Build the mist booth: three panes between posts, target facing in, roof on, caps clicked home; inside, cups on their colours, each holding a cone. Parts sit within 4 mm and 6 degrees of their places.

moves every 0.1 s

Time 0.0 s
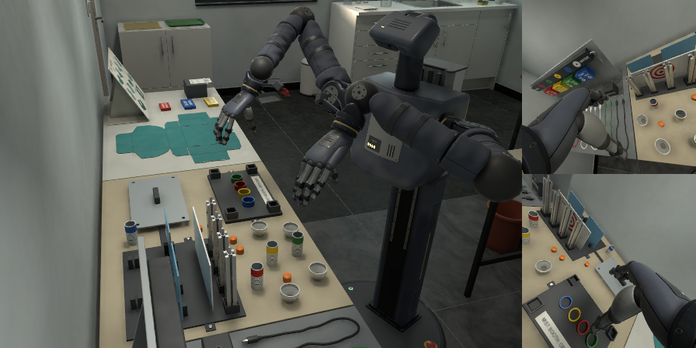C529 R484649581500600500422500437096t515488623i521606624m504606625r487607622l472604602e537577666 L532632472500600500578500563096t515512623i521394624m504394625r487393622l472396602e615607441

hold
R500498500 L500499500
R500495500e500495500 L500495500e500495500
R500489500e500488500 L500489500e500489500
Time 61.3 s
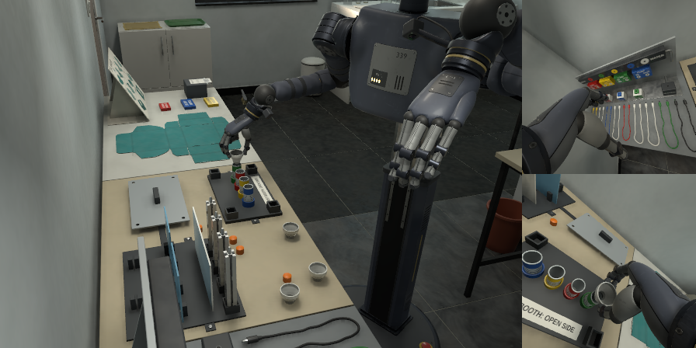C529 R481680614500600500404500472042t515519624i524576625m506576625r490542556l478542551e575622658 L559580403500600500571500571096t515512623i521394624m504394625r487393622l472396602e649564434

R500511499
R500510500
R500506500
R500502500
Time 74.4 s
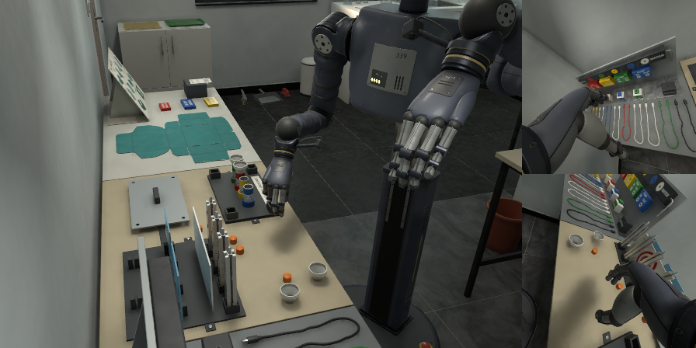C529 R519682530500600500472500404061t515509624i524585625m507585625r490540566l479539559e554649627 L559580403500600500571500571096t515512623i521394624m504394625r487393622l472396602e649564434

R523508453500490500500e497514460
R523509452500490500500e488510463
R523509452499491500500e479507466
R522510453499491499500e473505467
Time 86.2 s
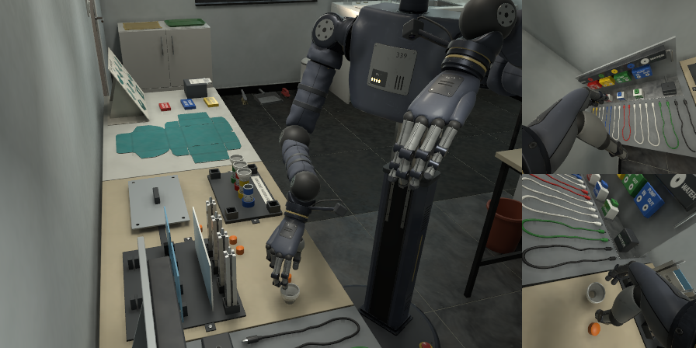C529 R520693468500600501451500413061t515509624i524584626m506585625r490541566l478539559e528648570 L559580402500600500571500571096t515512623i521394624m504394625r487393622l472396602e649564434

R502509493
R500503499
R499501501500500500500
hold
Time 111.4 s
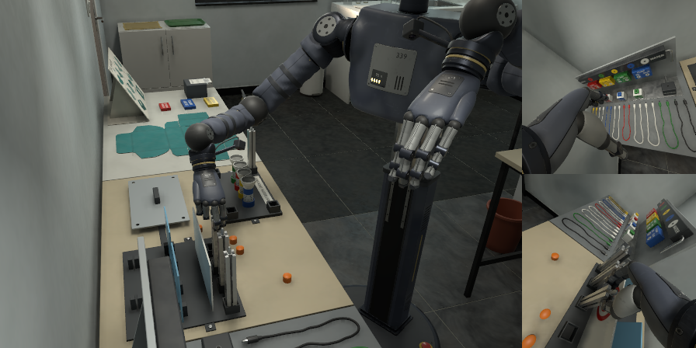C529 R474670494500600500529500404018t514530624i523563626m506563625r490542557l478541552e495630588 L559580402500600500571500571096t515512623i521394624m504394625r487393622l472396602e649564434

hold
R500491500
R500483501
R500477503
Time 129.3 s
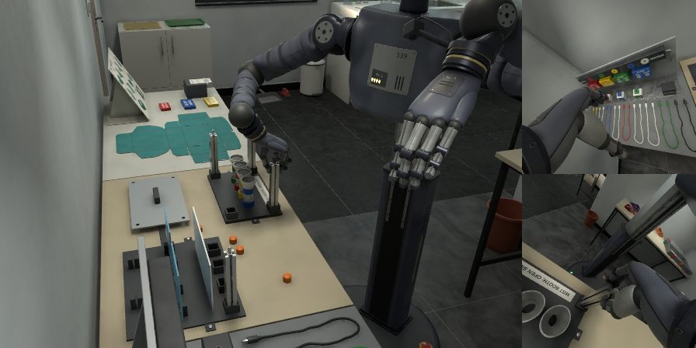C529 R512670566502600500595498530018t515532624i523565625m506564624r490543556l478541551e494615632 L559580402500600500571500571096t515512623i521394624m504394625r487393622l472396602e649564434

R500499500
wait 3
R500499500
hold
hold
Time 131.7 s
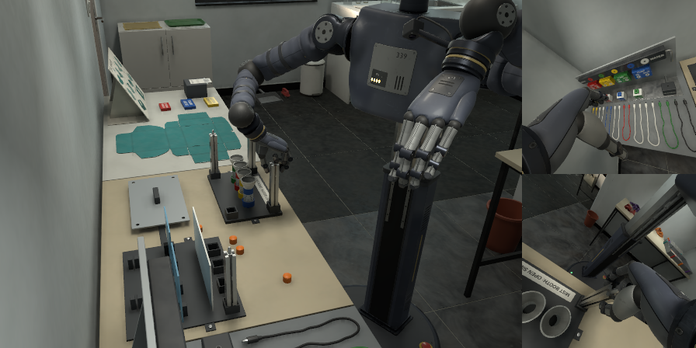C529 R512669566502600500595499530030t514525624i524569626m506570625r490541564l478540557e494614632 L559580402500600500571500571096t515512623i521394624m504394625r487393622l472396602e649564434

R500492500r500499503l500500502
R500484500r500500502
R500474500t500499500r500499501
R500467499l501500501
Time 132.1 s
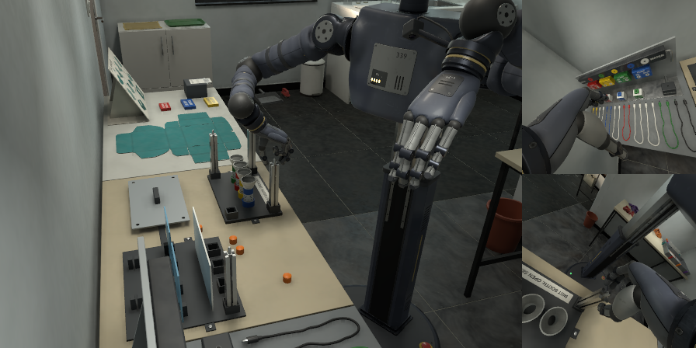C529 R512660566501600500595499530036t515522625i524572626m506572625r490540566l478540559e492612632 L559580402500600500571500571096t515512623i521394624m504394625r487393622l472396602e649564434

R498471490500504500500
R494480479500509500500
R491488469500513500500l500499501e490502479
R489492461500516500500e489503474
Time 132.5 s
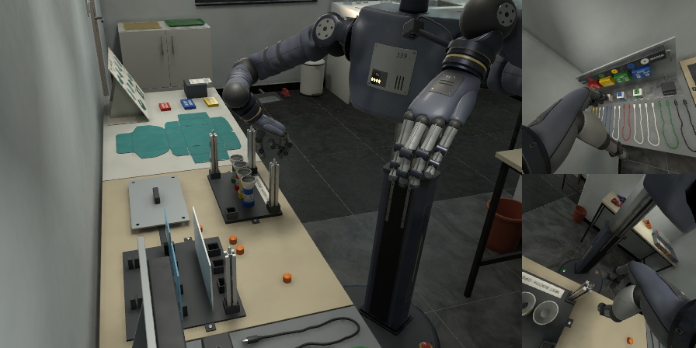C529 R509652556501600500599499516036t515522625i524572626m506572625r490540566l479539560e489611627 L559580403500600500571500571096t515512623i521394624m504394625r487393622l472396602e649564434

R489494458500518500500
R489495458500518500500
R489496458500518500500
R489497458500518500500
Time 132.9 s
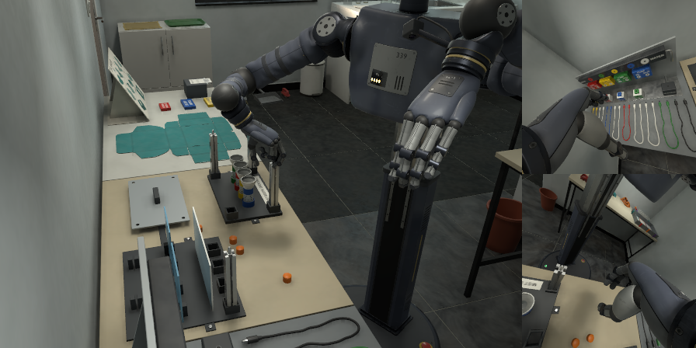C529 R505650537502600500599498488036t515522625i524572626m506572625r490540566l478539560e487616614 L559580403500600500571500571096t515512623i521394624m504394625r487393622l472396602e649564434

R489498458500518501500
R488499458499518501500
R488499458499518501500
R489499458499518501500
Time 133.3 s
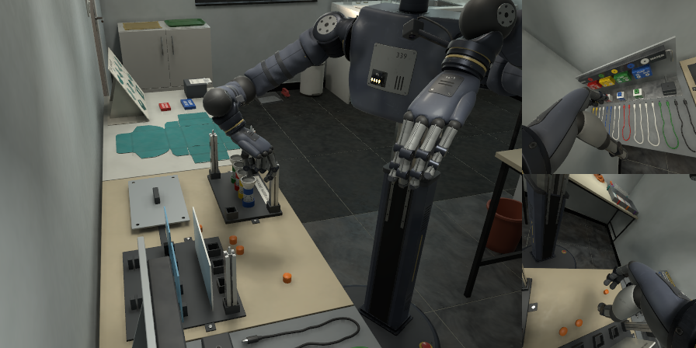C529 R500650518501600500592499461036t515522625i524572626m506572625r490540566l478539560e486619601 L559580402500600500571500571096t515512623i521394624m504394625r487393622l472396602e649564434

R489500458499518500500
R489500458500518500500
R489501458500518501500
R488501458499518501500
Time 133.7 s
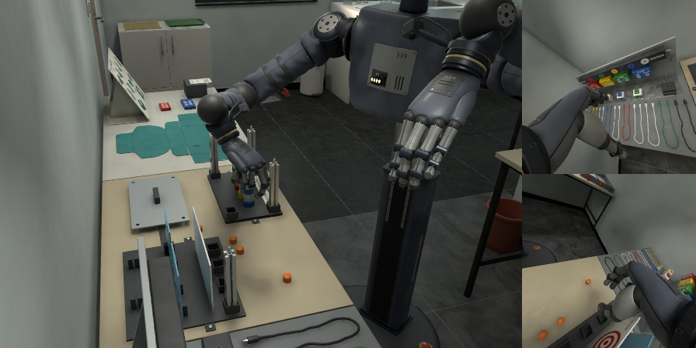C529 R495650500501600500578499438036t515522625i524572626m506572625r490540566l478539560e487620588 L559580402500600500571500571096t515512623i521394624m504394625r487393622l472396602e649564434

R488502458499518501500
R488502458500518501500
R489503458500518501500
R489504458499517501500
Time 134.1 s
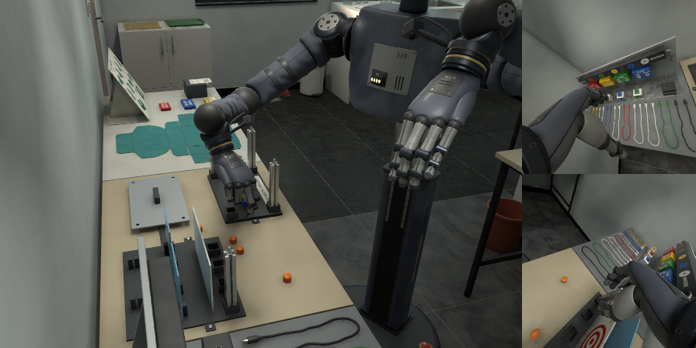C529 R490651481501600500559500419036t515522625i524572626m506572625r490540566l478539560e489619575 L559580402500600500571500571096t515512623i521394624m504394625r487393622l472396602e649564434

R489506458499517501500
R488507459500518501500
R488509461500518501500
R490512464499516501500
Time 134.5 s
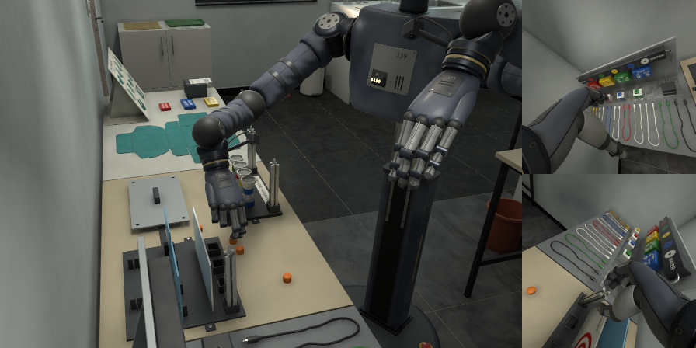C529 R485654463501600501535500406036t515522625i524572626m506572625r490540566l478539560e493617561 L559580402500600500571500571096t515512623i521394624m504394625r487393622l472396602e649564434

R493515475499510501500
R496517488499505501500
R498512496
R500505500500501500500
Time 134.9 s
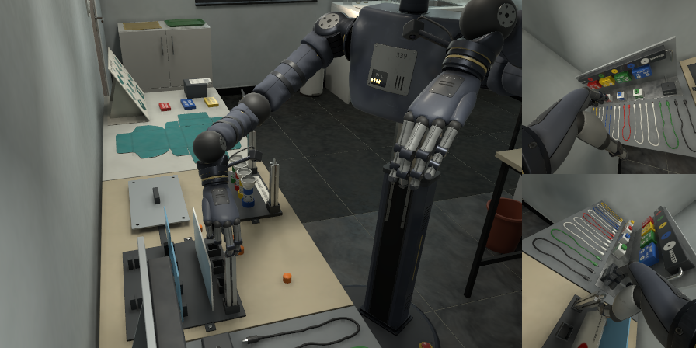C529 R484660457500600500528500404036t515522625i524572626m506572625r490540566l478539560e497617555 L559580402500600500571500571096t515512623i521394624m504394625r487393622l472396602e649564434

hold
hold
hold
hold
R500505501500499500500
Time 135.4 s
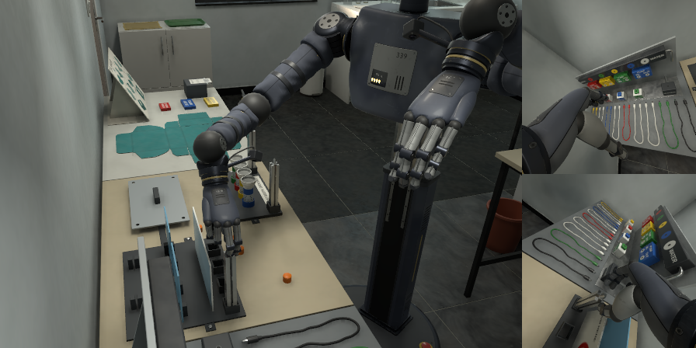C529 R484660458500600500528500404036t515522625i524572626m506572625r490540566l478539560e497617555 L559580402500600500571500571096t515512623i521394624m504394625r487393622l472396602e649564434

R500511501
R501517501
R501519500
R500518500500499501500
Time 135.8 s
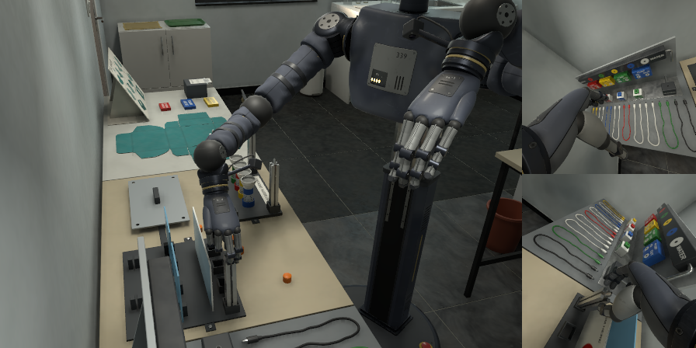C529 R484667458500600500529500404036t515522625i524572626m506572625r490540566l478539560e498619555 L559580402500600500571500571096t515512623i521394624m504394625r487393622l472396602e649564434

R500513500
R500507500
hold
hold
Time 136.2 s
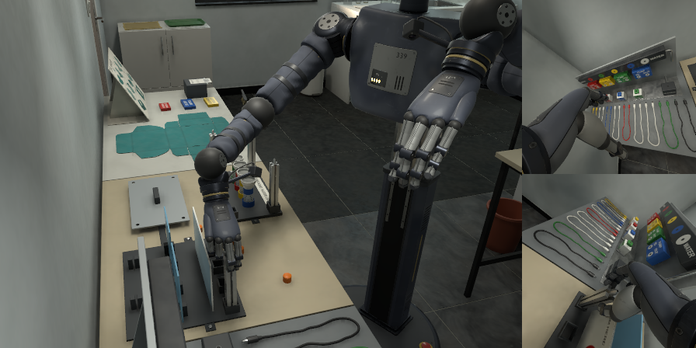C529 R484670458500600500530500405036t515522625i524572626m506572625r490540566l478539560e499620555 L559580402500600500571500571096t515512623i521394624m504394625r487393622l472396602e649564434

Rt500505500i500495500m500496500
Rt500513500i500487500m500488500
Rm500488500
Rt500505499i500497499m500497499l501500499
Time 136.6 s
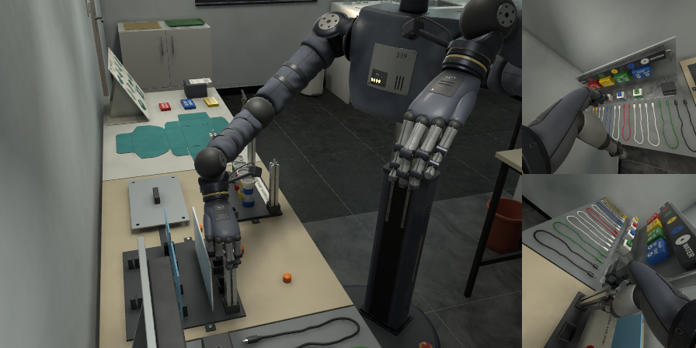C529 R484670458500600500530500405020t515528625i524563626m506564626r490540566l478539560e499620555 L559580402500600500571500571096t515512623i521394624m504394625r487393622l472396602e649564434

Rt501513495i499495497m500497497r500501498l501501498
Rt503524491i498490496m500492495r500500497l501500497
Rt503527489i498486495m500488495r500500497l501500497
Rt503525490r500500497l501500497
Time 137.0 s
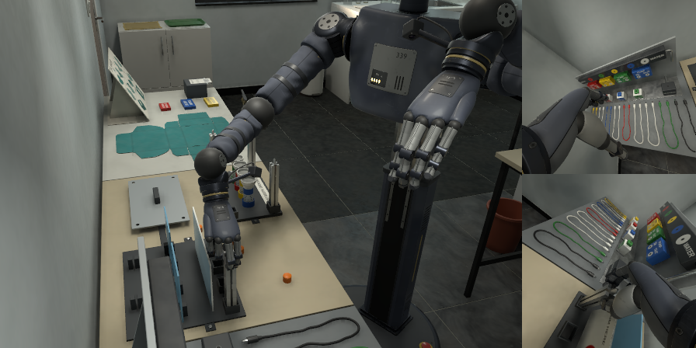C529 R484671458500600500530500405018t515532624i524565625m507565625r490540563l479539557e499620555 L559580402500600500571500571096t515512623i521394624m504394625r487393622l472396602e649564434

Rt503525490i498485495m499487495r500500497
Rr500500497l500500498
Rr500500497l500500498
R501498501
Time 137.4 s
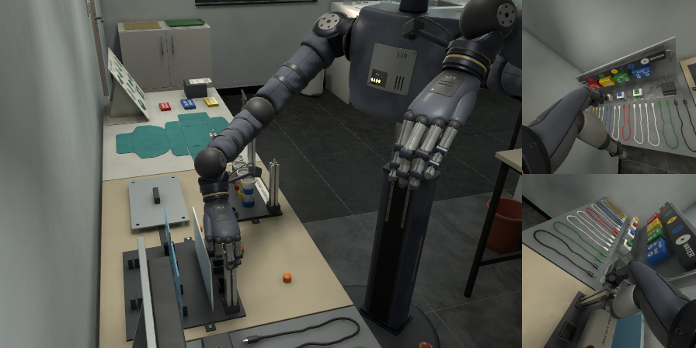C529 R484670458500600500530500405018t515532624i524564625m506564625r490540560l479539554e499620555 L559580402500600500571500571096t515512623i521394624m504394625r487393622l472396602e649564434

R501491500r500501497l500501498
R500484501
R500477502500501500500
R499474506500503500500r499501499l500501499
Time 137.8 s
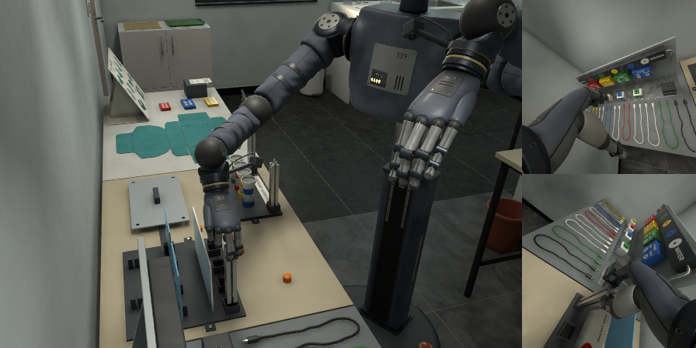C529 R484663458500600500529500404018t515532624i524564625m506564625r490541557l479540552e498619556 L559580402500600500571500571096t515512623i521394624m504394625r487393622l472396602e649564434

R499478518500508500500e487502524
R499485530500513499500
R499491537500516499500r500501499l500501499
R498493540500518500500
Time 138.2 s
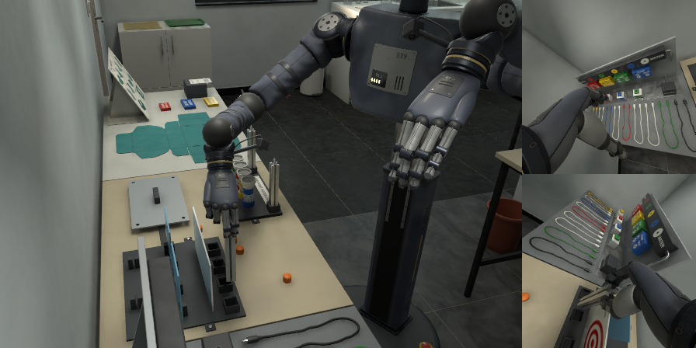C529 R483657471500600500508500400018t515532624i524564625m506564625r490542556l478542551e493622570 L559580402500600500571500571096t515512623i521394624m504394625r487393622l472396602e649564434

R499495540500519500500
R499495539500518500500
R499496539500518499500
R499497540500518499500
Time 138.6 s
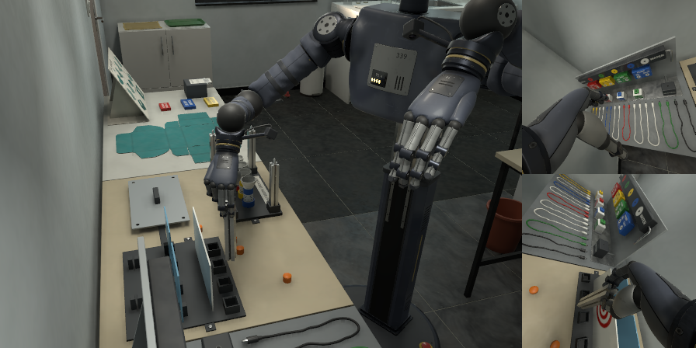C529 R483655489500600499480499402018t515532624i524564625m506564625r490542556l478542551e491626588 L559580402500600500571500571096t515512623i521394624m504394625r487393622l472396602e649564434

R498498540501518500500
R498498540501518500500
R499499540501518500500
R499499539500519500500
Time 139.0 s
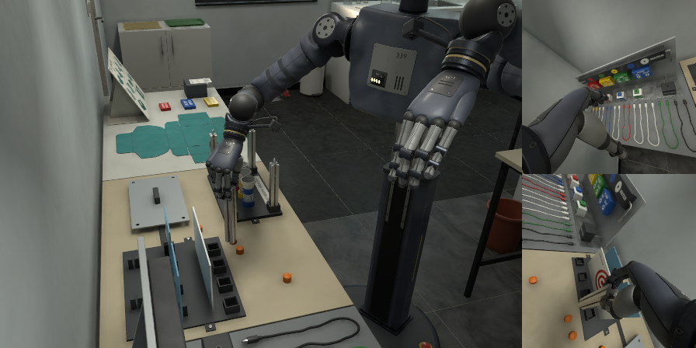C529 R482654507499600500454499411018t515532624i524564625m506564625r490542556l478542551e493627604 L559580403500600500571500571096t515512623i521394624m504394625r487393622l472396602e649564434

R498499539500519499500
R498500540501518499500
R499500540501518500500
R499500540501518500500
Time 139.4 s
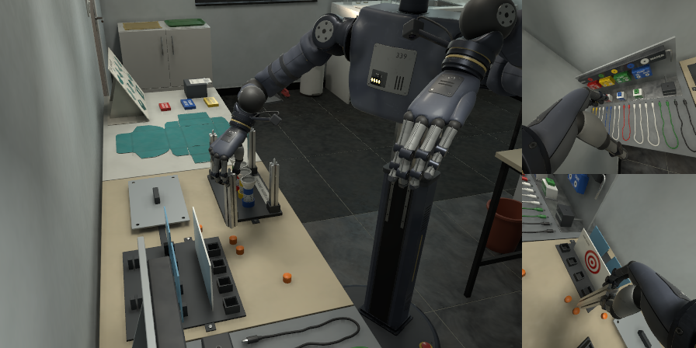C529 R481654524500600499431500428018t515532624i524564625m506564625r490542556l478542551e496626619 L559580402500600500571500571096t515512623i521394624m504394625r487393622l472396602e649564434

R498501539500518500500
R498502539500518500500
R499502540501518500500
R499502540501518500500
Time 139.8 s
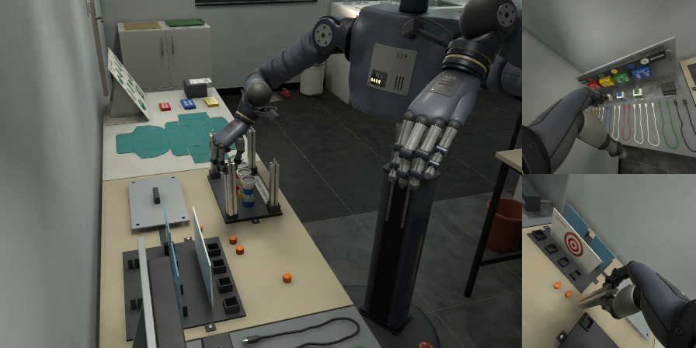C529 R480655542500600500414500450018t515532624i524564625m506564625r490542556l478542551e500622633 L559580402500600500571500571096t515512623i521394624m504394625r487393622l472396602e649564434

R498504539501518500500e508484528
R498506536501517500500e507483525
R499508527500513500500e508488519
R500509518500508500500
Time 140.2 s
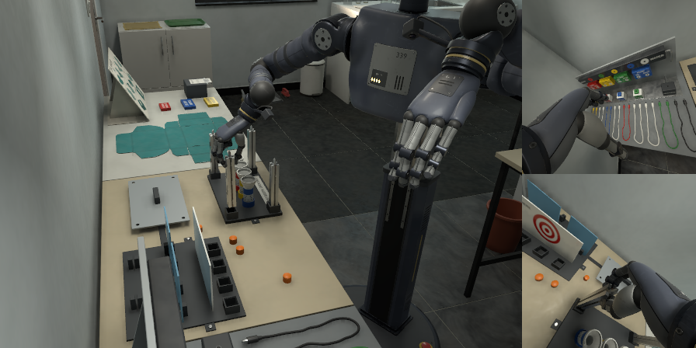C529 R479658556500600499405499470018t515532624i524564625m506564625r490542556l478542551e504616644 L559580403500600500571500571096t515512623i521394624m504394625r487393622l472396602e649564434

R500506509501504500500
hold
hold
R500500500
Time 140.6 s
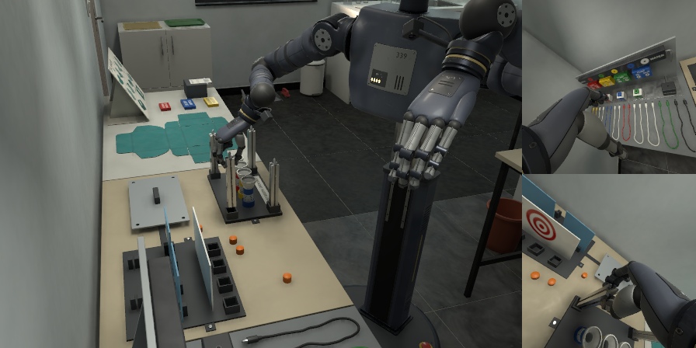C529 R479659557500600500404500472018t515532624i524564625m506564625r490542556l478542551e505615645 L559580402500600500571500571096t515512623i521394624m504394625r487393622l472396602e649564434

hold
hold
hold
R500505499500500501500
R500512498500499502500
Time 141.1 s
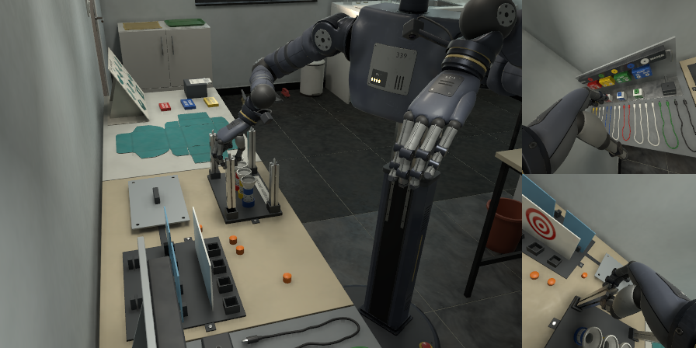C529 R479661557499600500404499472018t515532624i524564625m506564625r490542556l478542551e506616645 L559580402500600500571500571096t515512623i521394624m504394625r487393622l472396602e649564434

R501515499
R501514499
R501514500
R501516501
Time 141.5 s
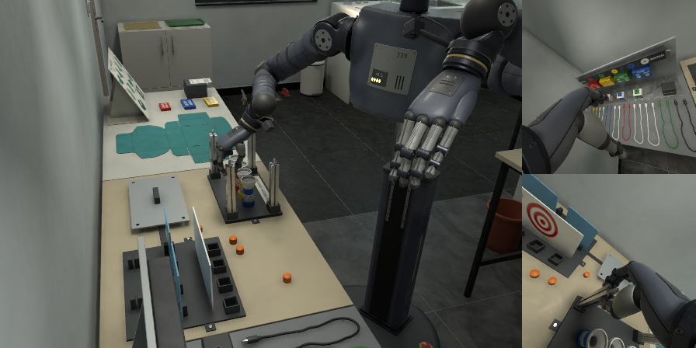C529 R479666556497600500404498471018t515532624i524564625m506564625r490542556l478542551e508618645 L560580403500600500571500571096t515512623i521394624m504394625r487393622l472396602e649564434

R501519501
R500518501
R500513501
R501509501
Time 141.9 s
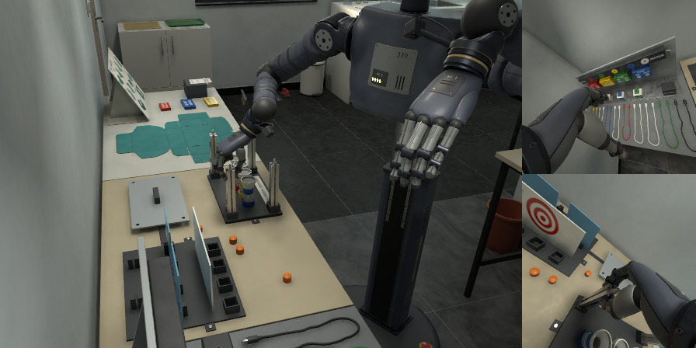C529 R479670556497600500404497471018t515531623i524564625m506564624r490542556l478542551e509620645 L560580403500600500571500571096t515512623i521394624m504394625r487393622l472396602e649564434

R501505501
R500501501
R500500501
hold
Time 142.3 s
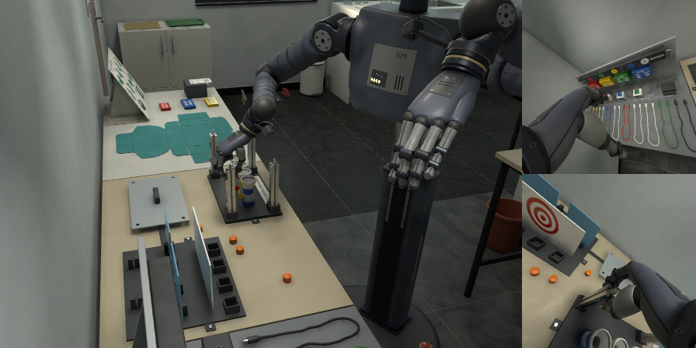C529 R479669556498600500404498471018t515531624i524564625m506564624r490542556l478542551e509620645 L559580402500600500571500571096t515512623i521394624m504394625r487393622l472396602e649564434

hold
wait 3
Rt501514496i499493498m500494498
Rt500501500i500500501m500499500
Rt500499500i500502500m500501500
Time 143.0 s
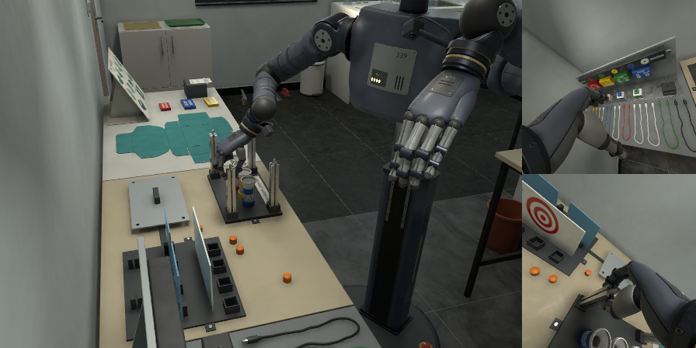C529 R479669557498600500404498471019t515530624i524565625m506564625r490542556l478542551e509620645 L559580402500600500571500571096t515512623i521394624m504394625r487393622l472396602e649564434

Rt500498500i500503500m500503500
Rt500497500i500503500m500504500
Ri500503500
Rt500497500i500501500m500501500
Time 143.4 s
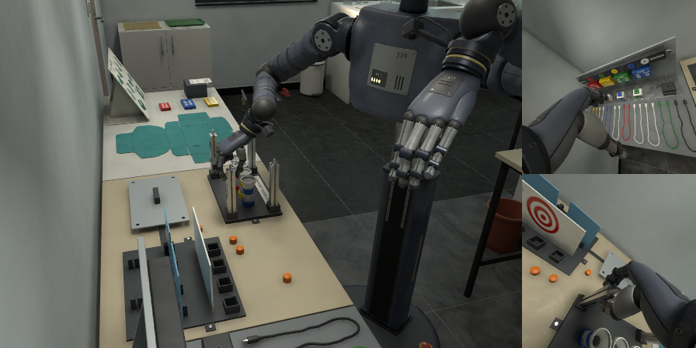C529 R479670557498600500404498471027t515527624i524569626m506569625r490542556l478542551e509620645 L559580402500600500571500571096t515512623i521394624m504394625r487393622l472396602e649564434

Rr500499502l500500503
Rt500498500r500499506l501498505
Ri500501500m500501500r500499505l501497505
Rl501498504
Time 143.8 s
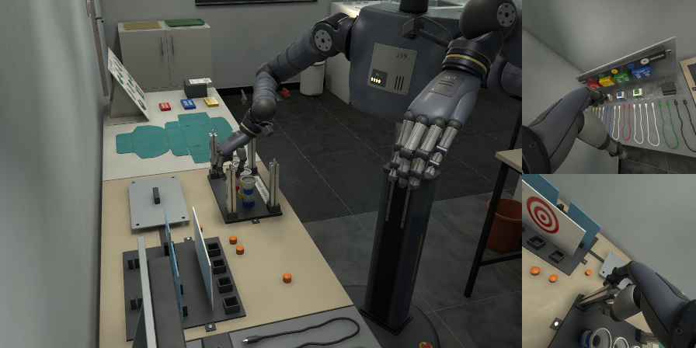C529 R479669557498600500404498471029t515525624i524569625m506569625r490541561l479540556e509620645 L559580402500600500571500571096t515512623i521394624m504394625r487393622l472396602e649564434

Rr500500502l500500502
Rr500500502l500500502
R500496500t500497500i500502500m500502500r500500502l500500502
R500489500r500500502
R500479500r500500502
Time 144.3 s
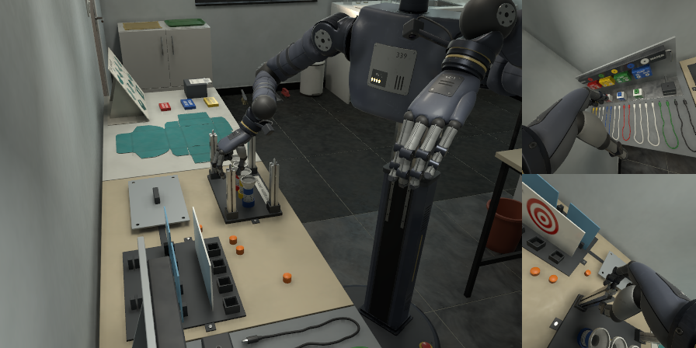C529 R479667557498600500404498471033t515523624i524571625m506571625r490541564l478539559e508619645 L559580402500600500571500571096t515512623i521394624m504394625r487393622l472396602e649564434

R500470500r500500502l501500501
R498470495t500504500i500495500m500496500
R497478487
R494487475i500494500m500496501
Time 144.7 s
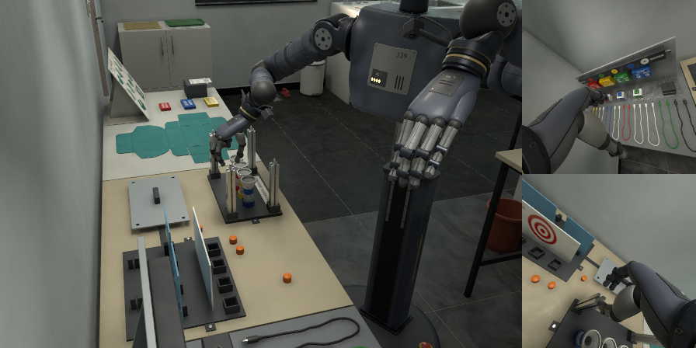C529 R478656554498600500404498471028t515525624i524568626m506568625r490541566l479539560e504618642 L560580403500600500571500571096t515512623i521394624m504394625r487393622l472396602e649564434

R491495462t500503501i500496500m500496501
R489500453t500503500m500496500e488527446
R489502450500500499500t500501500m500499499
R489504451t501506498i499496499m500496498r500500499l500500499
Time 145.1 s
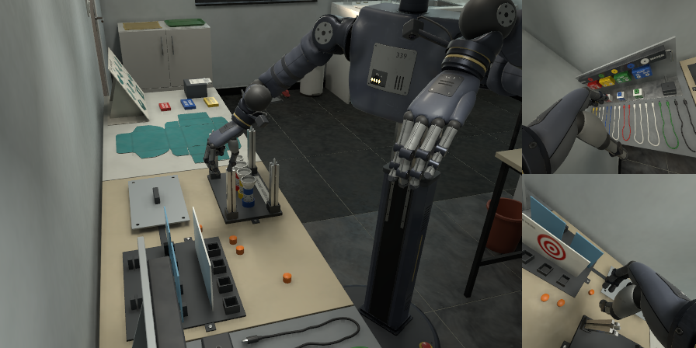C529 R474655535499600501404499471021t515528624i524564626m506564625r490541566l479539560e500630620 L559580402500600500571500571096t515512623i521394624m504394625r487393622l472396602e649564434

R490505452t500502500i499500500m500499500r500499500l500499500
R490506452t501506499i499497499m500497499r500500499l500500499
R489507452499501500500t501512497i499494498m499494498r500500497l500500498
R489508452t500498501i501502501m500501501r500500501l500500501
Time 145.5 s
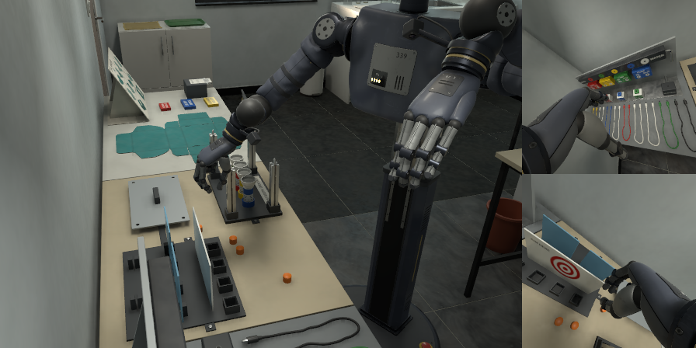C529 R470657514500600501404500472011t516535623i523560624m506561624r490540564l479539559e499634597 L559580403500600500571500571096t515512623i521394624m504394625r487393622l472396602e649564434

R489509452i501504501l500500501
R489510453t499492502r500500502e500495457
R490512456499500500500e501493460
R492514465
